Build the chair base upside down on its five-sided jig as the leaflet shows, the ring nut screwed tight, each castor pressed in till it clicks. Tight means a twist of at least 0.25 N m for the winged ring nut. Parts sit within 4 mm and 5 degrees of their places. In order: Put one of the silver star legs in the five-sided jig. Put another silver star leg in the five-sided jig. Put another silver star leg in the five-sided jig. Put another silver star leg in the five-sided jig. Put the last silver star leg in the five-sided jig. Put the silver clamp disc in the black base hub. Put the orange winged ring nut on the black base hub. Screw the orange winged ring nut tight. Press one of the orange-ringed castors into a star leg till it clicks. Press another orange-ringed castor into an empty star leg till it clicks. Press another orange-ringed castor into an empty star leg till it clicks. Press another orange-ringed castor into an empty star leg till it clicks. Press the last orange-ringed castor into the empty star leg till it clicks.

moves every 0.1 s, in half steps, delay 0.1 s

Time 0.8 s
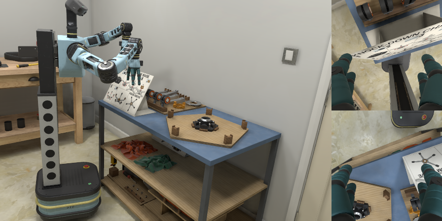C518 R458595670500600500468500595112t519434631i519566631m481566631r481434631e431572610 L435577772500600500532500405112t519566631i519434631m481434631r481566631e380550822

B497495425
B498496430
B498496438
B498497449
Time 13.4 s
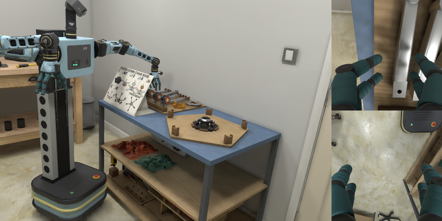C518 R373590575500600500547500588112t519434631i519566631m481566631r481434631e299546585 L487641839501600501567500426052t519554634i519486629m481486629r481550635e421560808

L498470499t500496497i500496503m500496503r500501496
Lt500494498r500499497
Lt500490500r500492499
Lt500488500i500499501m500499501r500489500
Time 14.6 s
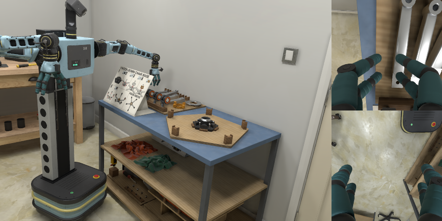C518 R373590575500600500547500588112t519434631i519566631m481566631r481434631e299546585 L487634839501600500567500426021t519520631i519484631m481484631r481523632e418560809

Lt500497499i500504499m500504499r500495499
L500500496t500500502i500493502m500493502r500501502
L501500492t500505503i500491504m500491504r500505503
L505502485t500504501i500493502m500493502r500504501
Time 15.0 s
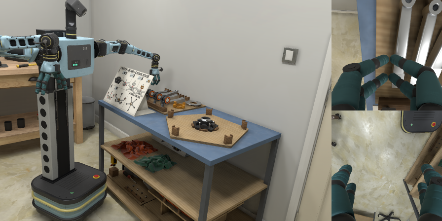C518 R373590575500600500547500588112t519434631i519566631m481566631r481434631e299546585 L487634839501600500567500426005t519514629i519493628m481493628r481512629e418560809

L509502480500502500500t500504500i500494501m500494501r500504501
L511504474500504500500t500510500i500486501m500487501r500511501
L513508471i500487501m500487501r500511501
L511518470498504499500
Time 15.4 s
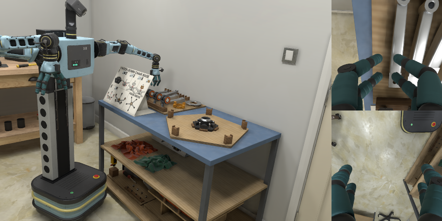C518 R373590575500600500547500588112t519434631i519566631m481566631r481434631e299546585 L488635837501600500566500425020t519520631i519483631m481483631r481518631e419560809

L510532472498504499500m500495500
L507548479
L506560487500502500500
L502562495
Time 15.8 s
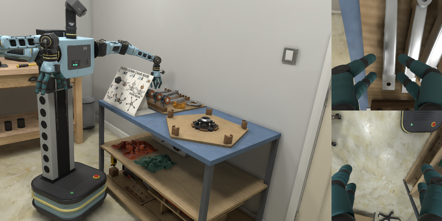C518 R373590575500600500547500588112t519434631i519566631m481566631r481434631e299546585 L490640832501600500565499424036t519526631i519474631m481474631r481526631e421561808

L499560497
L498550499
L498542499
L498530499
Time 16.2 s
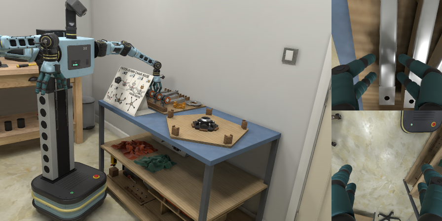C518 R373590575500600500547500588112t519434631i519566631m481566631r481434631e299546585 L491650831501600500565499424036t519526631i519474631m481473631r481527631e426562805

L498520499
hold
hold
hold
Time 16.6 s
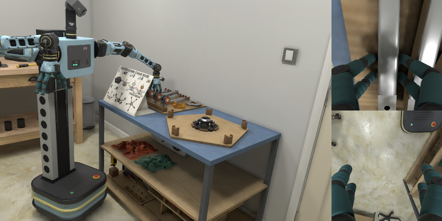C518 R373590575500600500547500588112t519434631i519566631m481566631r481434631e299546585 L491654831501600500564499424036t519526631i519474631m481473631r481526631e428563804

hold
Lt500490500i500505500m500511500r500496500
hold
Lt500496500i500505500m500505500r500496500
L497500501t500503500i500505500m500501499r500501500
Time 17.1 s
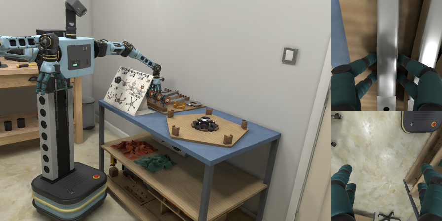C518 R373590575500600500547500588112t519434631i519566631m481566631r481434631e299546585 L491654831501600500564499423028t519521631i519477631m481478632r481523631e428563804

L497498501t500496499i500505499m500508498r500496499
L497494501t500486496i500517494m500521493r500483495
L497486501t500477491i500527487m500531486r500470487
L497474501t500475489i500531484m500535482r500466484
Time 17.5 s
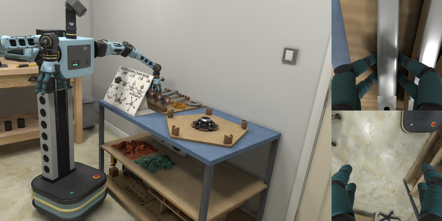C518 R373590575500600500547500588112t519434631i519566631m481566631r481434631e299546585 L491654831501600500564499423025t519521631i519480631m481479632r481522631e428563804

L497458501
L497438501t500477490i500531484r500468485
L497424501
L498418499
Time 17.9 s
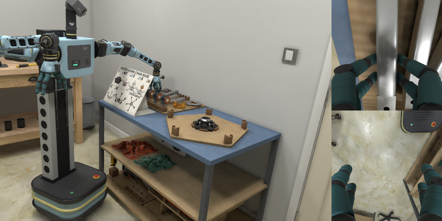C518 R374590575500600500547500588112t519434631i519566631m481566631r481434631e299546585 L490647831501600500564499423024t519520630i519480631m481479631r481521631e425562806

L498422499
L498436499
L498456499
L498474499
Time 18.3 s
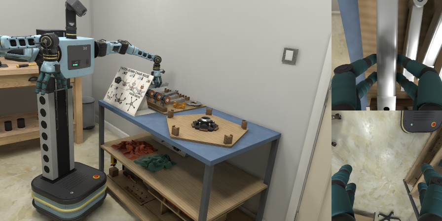C518 R373590575500600500547500588112t519434631i519566631m481566631r481434631e299546585 L491636831501600500565499424024t519520630i519480631m481479631r481521631e420560808

hold
hold
hold
hold
B505499499
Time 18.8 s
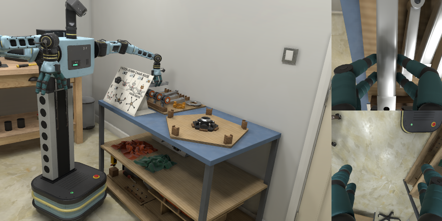C518 R374590575500600500547500588112t519434631i519566631m481566631r481434631e299546585 L491634831501600500565499424024t519520630i519480631m481479631r481521631e420560808

B514496496
B526492493
B536489491
B546487489
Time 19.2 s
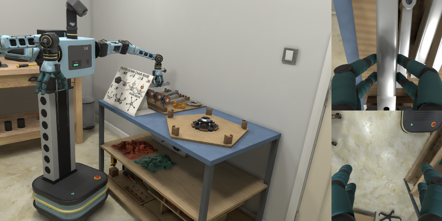C518 R375589572500600500548500588112t519434631i519566631m481566631r481434631e301546582 L495634827501600499564499423024t519520630i519480631m481479631r481521631e424559804

B553485486
L501498498 B558483485
B561482485
B562482484
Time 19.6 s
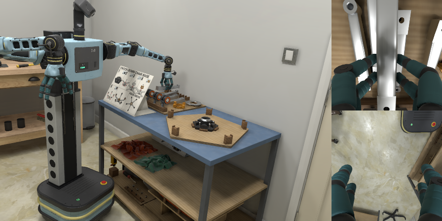C518 R387590555500600500551500586112t519434631i519566631m481566631r481434631e313546569 L516634805501600500561499421024t519520630i519480631m481479631r481521631e444560786

B561482484
B557483485
B551485487
B544488489
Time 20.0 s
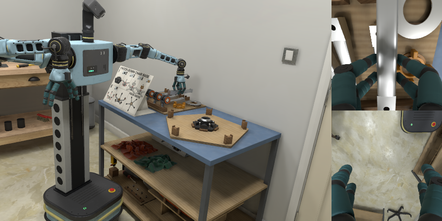C518 R399590535499600500555500584112t519434631i519566631m481566631r481434631e325546552 L539634779501600500557500418024t519520630i519480631m481479631r481521631e466560763

B535490491
B524493494
B512496497
hold
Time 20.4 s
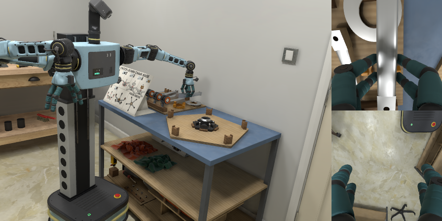C518 R406590523499600500557500582112t519434631i519566631m481566631r481434631e332546542 L553634763501600500555500416024t519520630i519480631m481479631r481521631e479559749

hold
hold
hold
hold
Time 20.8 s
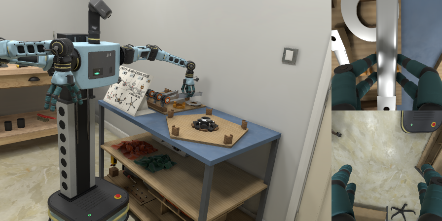C518 R405589523500600500557500582112t519434631i519566631m481566631r481434631e333546541 L552634763501600500555499416024t519520630i519480631m481479631r481521631e480559748

hold
hold
hold
hold
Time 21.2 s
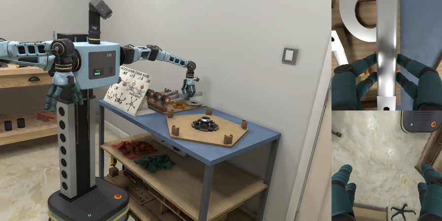C518 R406590522500600500557500582112t519434631i519566631m481566631r481434631e333546541 L553634762501600500555499416024t519520630i519480631m481479631r481521631e480560748

hold
L499496498
L501494490501498498500t500478491r500468484
L507494477501492498500
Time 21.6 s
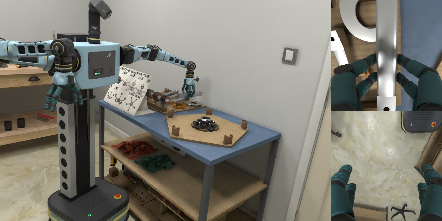C518 R406590522500600500557500582112t519434631i519566631m481566631r481434631e333546541 L553634762501600500555499416024t519520630i519480631m481479631r481521631e480560748

L517492451503484497500
L527492425503476497500
L541490391504468495500
L551488367504460493500
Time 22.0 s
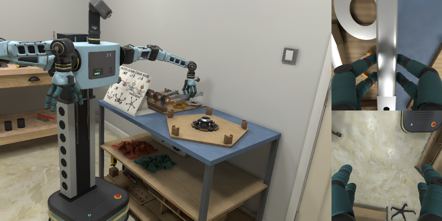C518 R406590522500600500557500582112t519434631i519566631m481566631r481434631e333546541 L556634756502600501561500420024t519520631i519480631m481479631r481521631e481559747

L558488350506456493500
L562486343506452493500
L562486341508452494500
L562486343508452494500
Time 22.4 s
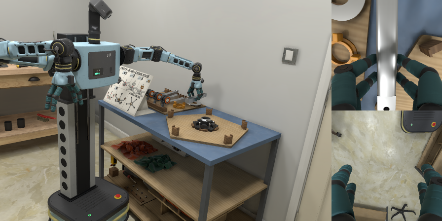C518 R406590522500600500557500582112t519434631i519566631m481566631r481434631e333546541 L565633735504600505577500436024t519520631i519480631m481479631r481521631e488560742

L558486348508452494500
L554488355506456493500e576506402
L549492373506460495500
L541496393506468495500
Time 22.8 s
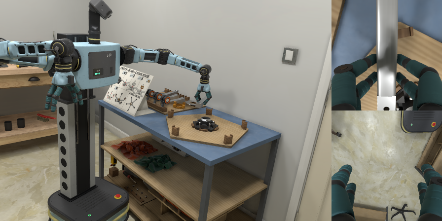C518 R406590522500600500557500582112t519434631i519566631m481566631r481434631e333546541 L575631711505599511591500459024t519520631i519480631m481479631r481521631e501563728

L530506421505476497500
L519520445503484497500
L509530469502490499500
L502536486
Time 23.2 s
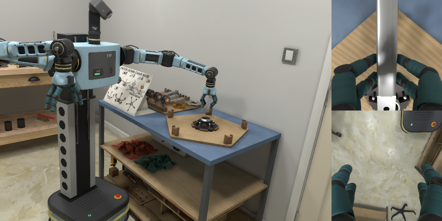C518 R406590522500600500557500582112t519434631i519566631m481566631r481434631e333547541 L581633696504599514596500474024t519520631i519480631m481479631r481521631e508564715

L500530494
L498522499
L498510499
hold
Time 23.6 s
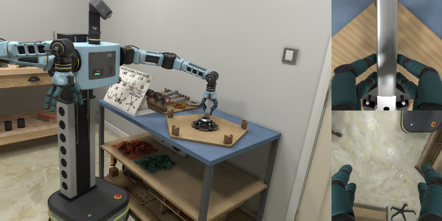C518 R406590522500600500557500582112t519434631i519566631m481566631r481434631e333547541 L582638694504599515597500476024t519520631i519480631m481479631r481521631e509566711

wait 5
L498496501
hold
hold
L496498501
L494498498
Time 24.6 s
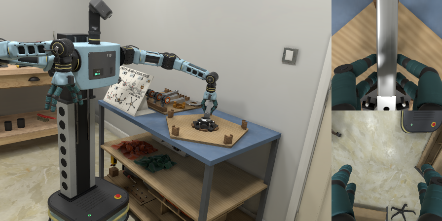C518 R406590522500600500557500582112t519434631i519566631m481566631r481434631e333547541 L582639694504599515597500476024t519520631i519480631m481479631r481521631e509566711

L493502496
L493504494
L495512494
L495518496
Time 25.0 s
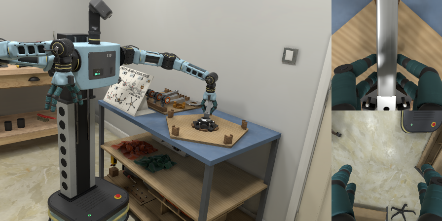C518 R406590522500600500557500582112t519434631i519566631m481566631r481434631e333547541 L581640694504599515597500476024t519520631i519480631m481479631r481521631e509566711

L496524499
L496528499
L498528501
L498526499i500532483r500468483
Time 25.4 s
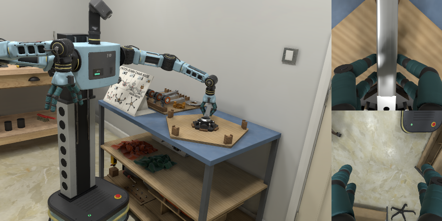C518 R406590522500600500557500582112t519434631i519566631m481566631r481434631e333547541 L581644693504599515597500476024t519520631i519480631m481479631r481521631e509568710

L498520499
L498514499
hold
hold
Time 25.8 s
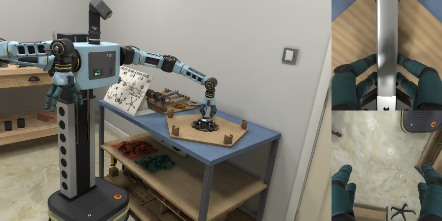C518 R406590522500600500557500582112t519434631i519566631m481566631r481434631e333547541 L581648693504599515597500476024t519520630i519480631m481479631r481521630e510570708

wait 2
Lt500480493i500530485m500533484r500470485
Lt500481493i500529485m500531485r500471486
L498500501t500490497i500515494m500517494r500485494
Lt500499500i500501500m500501500r500499500
Lt500502500i500498500m500498500r500502500
Lt500504500i500496500m500496500r500504500
Lm500496500
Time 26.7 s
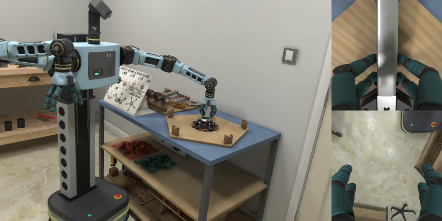C518 R406590522500600500557500582112t519434631i519566631m481566631r481434631e333547541 L581648693504599515597500475028t519522631i519478631m481477632r481524631e510570708

hold
Lt500501500i500498500
Lt500501500i500498500
L498494501t500506500i500494500m500495499r500505500
L498490499i500494500
L498476501
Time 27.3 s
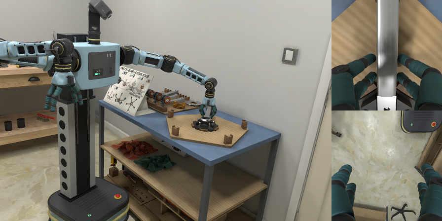C518 R406590522500600500557500582112t519434631i519566631m481566631r481434631e333547541 L581648693504599515597500476036t519526631i519474631m481473632r481527631e510570708

L497460503m500498500
L490446514502502501500
L480438532502504501500
L468440559502508501500
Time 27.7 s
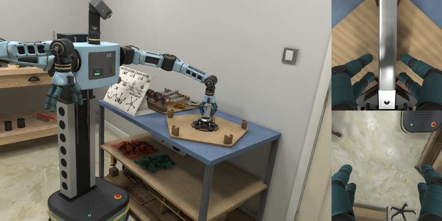C518 R406590522500600500557500582112t519434631i519566631m481566631r481434631e333547541 L581643694504599515597500475045t519531631i519469631m481469631r481530631e509568711

L450452589500514500500
L435466618499518502500
L423480638499520502500
L417488650499522502500t500497500i500504500m500505500r500496500
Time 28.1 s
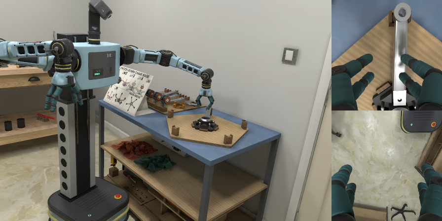C518 R406590522500600500557500582112t519434631i519566631m481566631r481434631e333547541 L575635705505599516595500469045t519531631i519469631m481469631r481531631e503563726

L416492654499522502500t500490498i500515497m500515497r500486497
L414492654499522502500t500495500i500505500m500505500r500496500
L415494652501522502500t500499500m500502500
L414494654501522502500t500494499i500509498m500510498r500491498
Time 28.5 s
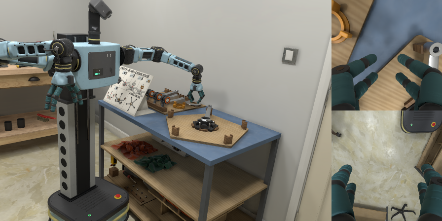C518 R406590522500600500557500582112t519434631i519566631m481566631r481434631e333547541 L562633729507599514591500458030t519524630i519478630m481478630r481523629e487560743

Re498500499 L416494654501524502500t500501501i500499501m500500501r500501501e400488554
L415494656501524502500t500495499i500508498m500508498r500492498e403492544
L413494656501524502500t500503501i500495501m500494501r500505501e404496536
L411494655501522502500i500496501r500504501
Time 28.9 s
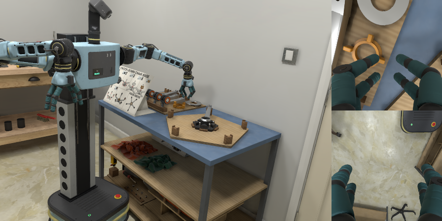C518 R406590522500600500557500582112t519434631i519566631m481566631r481434631e333547541 L549632753508599514584501446027t519523631i519480630m481481630r481521630e471558753

L411494657502522501500
L413494658502522501500
L413494658502524501500e447502511
L416494654502522501500e458514508
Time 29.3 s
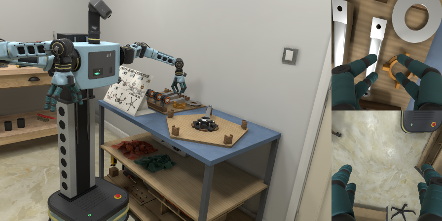C518 R406590522500600500557500582112t519434631i519566631m481566631r481434631e333547541 L535632778509599513577501436032t519525631i519476631m481476631r481524631e457557756

L420494649502522501500
L426496634502520501500
L433498618502518501500
L446504595502514501500
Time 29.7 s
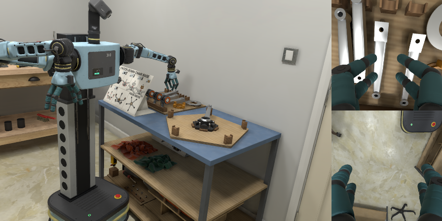C518 R406590522500600500557500582112t519434631i519566631m481566631r481434631e333547541 L522631802510599512569502427032t519525631i519476631m481476631r481524631e452559757

L460510569502512501500
L476514545
L486514525
L495510511
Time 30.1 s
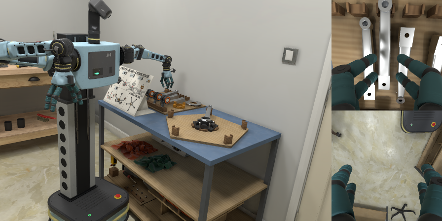C518 R406590522500600500557500582112t519434631i519566631m481566631r481434631e333547541 L514632815511599511563502423032t519525631i519476631m481476631r481524631e455562757

hold
L500502500
hold
hold
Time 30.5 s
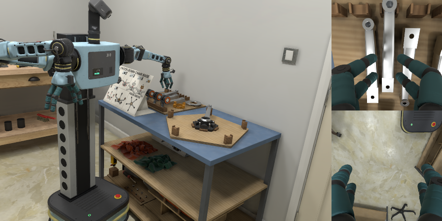C518 R406590522500600500557500582112t519434631i519566631m481566631r481434631e333547541 L513634817511599512563502422032t519525631i519476631m481476631r481524631e456563757

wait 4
L501500498
hold
hold
hold
L499502498
L501506498
L501518498
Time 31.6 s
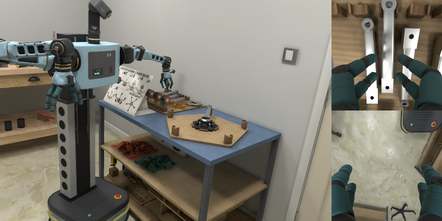C518 R406590522500600500557500582112t519434631i519566631m481566631r481434631e333547541 L514634817511599512563502422032t519525631i519476631m481476631r481524631e456563757

L501532496
L501546496
L501554498
L501556498
